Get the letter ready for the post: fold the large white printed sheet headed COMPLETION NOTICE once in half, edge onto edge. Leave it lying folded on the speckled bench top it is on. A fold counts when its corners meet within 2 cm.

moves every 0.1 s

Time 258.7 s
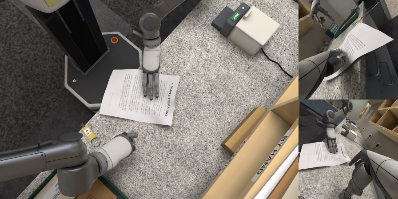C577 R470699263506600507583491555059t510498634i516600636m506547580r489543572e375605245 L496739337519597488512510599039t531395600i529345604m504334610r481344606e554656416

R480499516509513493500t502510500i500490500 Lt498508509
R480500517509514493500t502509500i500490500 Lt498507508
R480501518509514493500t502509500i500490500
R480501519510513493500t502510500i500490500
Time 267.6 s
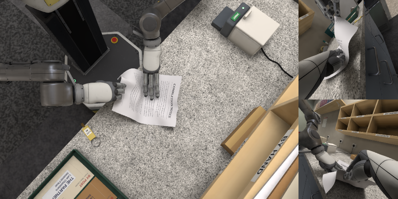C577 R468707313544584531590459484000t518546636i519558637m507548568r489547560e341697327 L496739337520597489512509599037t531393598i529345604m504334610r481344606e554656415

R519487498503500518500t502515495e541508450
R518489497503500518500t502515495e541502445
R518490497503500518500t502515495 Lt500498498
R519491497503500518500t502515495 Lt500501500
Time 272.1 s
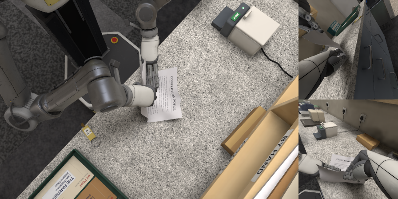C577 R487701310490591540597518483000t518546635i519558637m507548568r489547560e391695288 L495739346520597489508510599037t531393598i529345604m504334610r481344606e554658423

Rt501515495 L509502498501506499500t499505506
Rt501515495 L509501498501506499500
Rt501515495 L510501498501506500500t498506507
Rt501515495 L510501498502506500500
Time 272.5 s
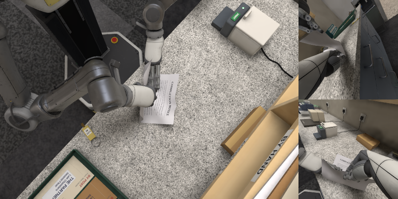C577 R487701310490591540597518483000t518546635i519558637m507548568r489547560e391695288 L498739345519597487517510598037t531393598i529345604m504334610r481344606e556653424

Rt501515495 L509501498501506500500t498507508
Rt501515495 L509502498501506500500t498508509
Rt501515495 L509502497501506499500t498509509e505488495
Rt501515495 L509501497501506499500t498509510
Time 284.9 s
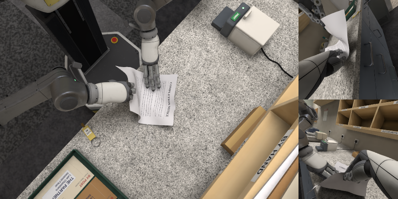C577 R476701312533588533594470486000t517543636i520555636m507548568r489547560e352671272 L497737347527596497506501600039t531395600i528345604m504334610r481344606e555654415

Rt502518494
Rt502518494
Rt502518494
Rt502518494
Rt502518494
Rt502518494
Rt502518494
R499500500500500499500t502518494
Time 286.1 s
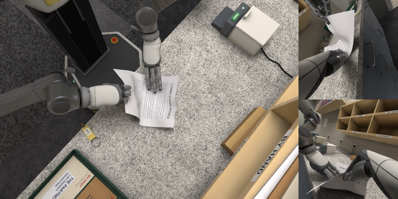C577 R472705310547583531588455487000t517543636i520555636m507548568r489547560e342673280 L499737344527596497507501600039t531395600i528345604m504334610r481344606e555653414

R489515494498501485500t502518494 L509501491
R491516494498501486500t502518494 L510502492t499505506
R492516494497500488500t502518494 L510502492t498506507
R493516493498500489500t502518494 L510502492
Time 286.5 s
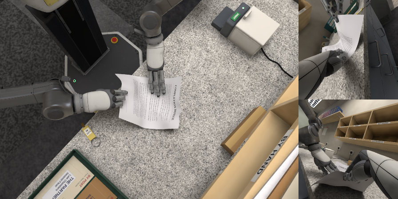C577 R469710307560574529579440488000t517543636i520555636m507548568r489547560e334677293 L502737341527596497507502600040t530396601i528345604m504334610r481344606e556651413

R494517493498500490500t502518494 L510502492t499505506
R495516493498500490500t502518494 L509502492
R496516494499500492500t502518494 L509502491t499504504e501494491
R497515494499500494500t502518494 L509502492e501493490
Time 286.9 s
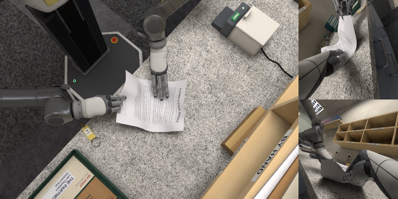C577 R468717304571565528569429490000t517543636i520555635m507548568r489547560e332681300 L505737337527596497507502600039t530395601i528345604m504334610r481344606e556649412

R498515495499501495500t502518494 L510502492
R498514495499501496500t502518494 L510501492t498506507
R498514496499500496500t502518494 L509501492i501500500
R498513497500500497500t502518494 L509501492
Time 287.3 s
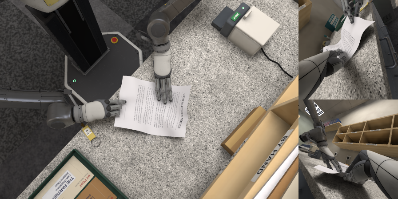C577 R467723301575561527565424490000t517543636i520555635m507548568r489547560e334684303 L509737333527596497507501600040t530396601i529345604m504334610r481344606e557647410

R499509498500500498500t501512496i500492497m500500502r500499502 L506502495
Rt500499498i498504499m500499507r500497506 L503502498
Rt499490498i497513500m500500509r500499508 Lt499505505
Rt498489498i497515500m500500507r500499506 Lt499504504
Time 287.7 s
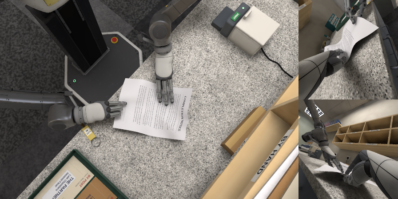C577 R467725301576560527564424490001t516538634i517563635m507548576r489545567e335685303 L510737332527596497507502600041t530397601i529345604m504334610r481344606e557647410

Rm500500502r500499505 Lt499503504
Rt499496500i499504500m500500502 Lt500498499
Ri500501500m500500502
hold
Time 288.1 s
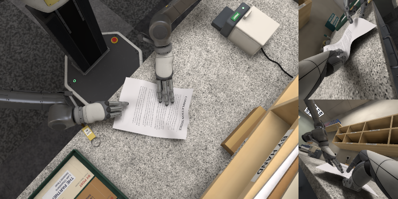C577 R467725301576560527564424490012t515531634i516570635m507548579r489543571e335685303 L510738332527596497506501600038t531394599i529345604m504334610r481344606e557647409

Rm500499501 Lt500499498i499500501
Rm500499501
hold
R498499501t500498500i500502500 Lt500501502i500502502
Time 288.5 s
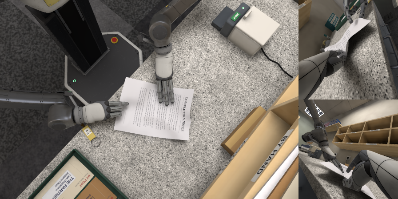C577 R467725301576560527564424490011t515531634i516570635m507547580r489543571e335685303 L510738332527596497506501600038t531393598i528344603m504334610r481344606e557647409

R489499505500500501500t499495500i500506500
R479499509 Lt499502503m501500501
R476498508500500502500
R479497504 Lt499502503i500502502
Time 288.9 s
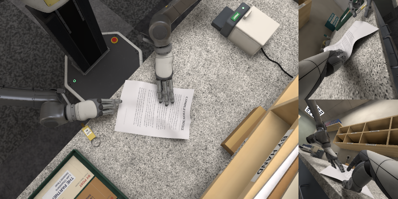C577 R459724303574562527566425490019t515526634i517576635m507547580r489543571e329681306 L510737332527596497506501600039t531394599i528344604m505334610r481344606e557647409

R485493499501500504500 Lm500501500
R490487494501500507500 Lt499503503i501502502
R496472489502500511500 Li501502502
R500459486502500513500 Lt499503503m500501500
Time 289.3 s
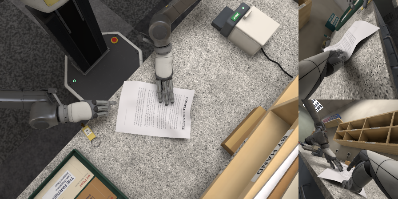C577 R455717300566569528574434489019t515526634i517576635m507547580r489543571e324673300 L510737332527596497506501600038t531395600i528346605m505336612r481344606e557647409

R501467490501500510500 Lt500501502m500501499
Lt500501502m500500499
R500497501 Lm499500498
Lt499503503m499500497
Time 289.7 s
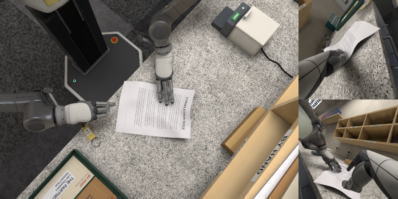C577 R455711298562573528578439488019t515526634i517576635m507547580r489543571e322665293 L510737332527596497507502600037t531395600i529346605m505336612r481344606e557647409

Lt499504504i501500501m499499496
Lt499503504m500496492
Lt499502503m500498497
R504493498501500503500 L501497502i501501501m501500501
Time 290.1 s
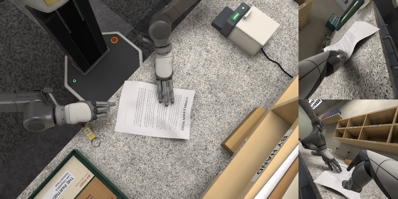C577 R455711298562573528578439488019t515526634i517576635m507547580r489543571e322665293 L510737332527596497506501600039t531395600i529345605m504333607r481344606e557647409

R515479491502500509500 L501487502t499503504m500500502
R525467485502499515500 L498481501m500501503e504486495
R530463484503499518500 L494484499500501500500t500499499i499499499m500501502e503487492
R531467485503500518500 L486491498500502500500e498497489
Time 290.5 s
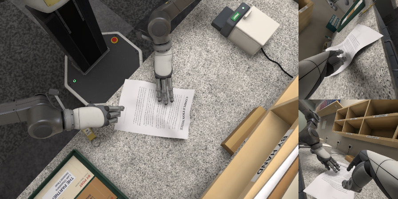C577 R464700292547582532588454487019t515526634i517576635m507547580r489543571e333653273 L509732332527596497507501600041t530397603i530346605m504334610r481344606e558642408

R532473487502500518500 L473495496500503500500t500498498e492507481
R534479488502500518500 L463497496500503500500e488513476
R536487488502500518500 L465498496500503500500e488512477
R539493488502500518500 L474502497500503500500
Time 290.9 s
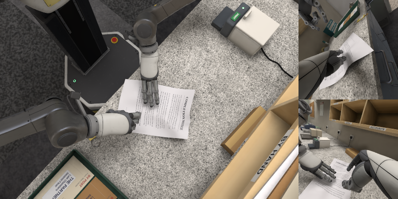C577 R479693286521591536597483485019t515526634i517576635m507547580r489543571e356635253 L495731329527596496511501599039t530395601i529345605m505334610r481344606e554646400

R544497491502500518500 L487511499
R549498495502500518500 L497517501
R553499498502500518500 L500516502
R554500500502500517500 L500510502
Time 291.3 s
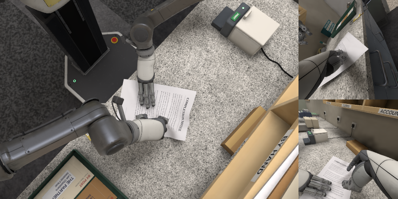C577 R498693284496592540598510486019t515526634i517576635m507547580r489543571e387628244 L493737329527596496512500599040t530395601i529345605m504334610r481344606e551652398

R553501502502500517500 L500504501
R551502503501500518500 Lt500501501
R548503504501500517500
R543506505502500516500
